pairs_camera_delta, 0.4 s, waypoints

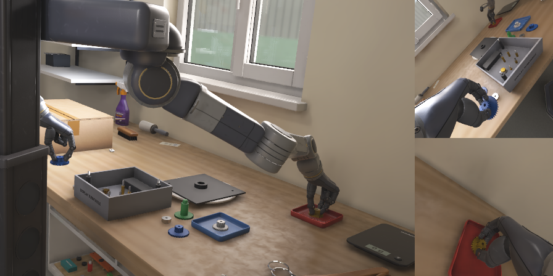R 337 221 1380, -9 97 22, 85 -4 53, 17, tips 15 29 124, 24 65 126, 6 58 125, -10 43 56, -22 41 51. L -456 58 1378, -10 97 23, -91 0 -40, 15, tips 15 -34 124, 23 -67 125, 6 -61 125, -10 -43 56, -22 -42 51. Base. Camera 523, 9 -97 -23

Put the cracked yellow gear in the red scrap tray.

R: position x=+0 y=+0 z=+0 rotation rx=+0.0 ry=+0.1 rz=+0.0 grip=+19 thumb thumb_x=+0 thumb_y=-8 thumb_z=+0 index index_x=+0 index_y=+7 index_z=+0 middle middle_x=+0 middle_y=+14 middle_z=+1 ring ring_x=+0 ring_y=-1 ring_z=+6 little little_x=+0 little_y=-1 little_z=+5 | L: position x=+0 y=+0 z=+0 grip=-15 thumb thumb_x=-1 thumb_y=-6 thumb_z=-1 index index_x=+0 index_y=+0 index_z=+0 middle middle_x=+0 middle_y=+6 middle_z=-2 ring ring_x=+0 ring_y=+0 ring_z=+0 little little_x=+0 little_y=+0 little_z=+0 | base forward=+0 left=+0 turn_left=+0.0
